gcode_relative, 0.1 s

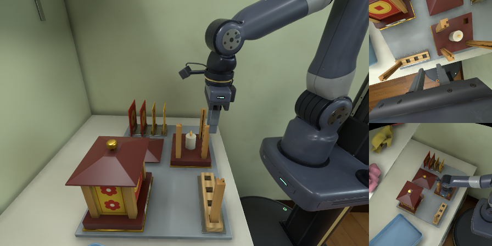R 411 20 213, 1 -1 -100, -15 -99 1, 32. Base. Camera 563 449 477, -15 -85 -50, -99 15 4

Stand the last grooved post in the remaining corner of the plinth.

G91 G1 X3.2 Y23.7 Z-0.1
